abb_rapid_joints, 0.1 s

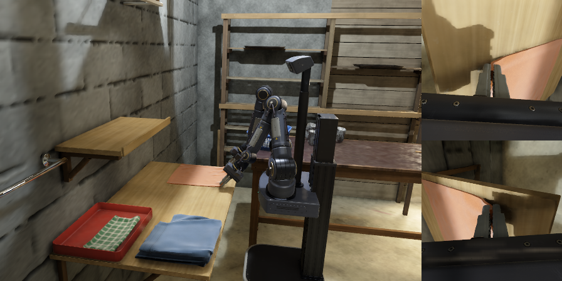R joints -36 26 -49 148 -14 -29 -86, 384 -228 27, 64 2 -76, -76 -2 -64, 3. L joints -79 51 -53 142 0 -19 -54, 384 79 26, 64 -3 -77, 77 -3 64, 3. Torso joints 418. Base. Camera 172 1816 770, 15 -95 -27, -99 -17 2
T_ROB_R: MoveAbsJ [-36.0,25.9,-49.2,147.7,-14.1,-29.2,-86.4], vmax, fine, tool0;
T_ROB_R: g_MoveTo 3.2;
T_ROB_L: MoveAbsJ [-78.5,50.9,-53.4,141.7,-0.5,-18.8,-53.8], vmax, fine, tool0;
T_ROB_L: g_MoveTo 3.1;
Set_torso [417.5];
Set_base [0.0,0.0,0.0];

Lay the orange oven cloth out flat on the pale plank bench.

T_ROB_R: MoveAbsJ [-36.0,25.9,-49.2,147.7,-14.1,-29.0,-86.4], vmax, fine, tool0;
T_ROB_R: g_MoveTo 4.5;
T_ROB_L: MoveAbsJ [-78.6,51.1,-53.3,141.7,-0.3,-19.1,-53.7], vmax, fine, tool0;
T_ROB_L: g_MoveTo 4.3;
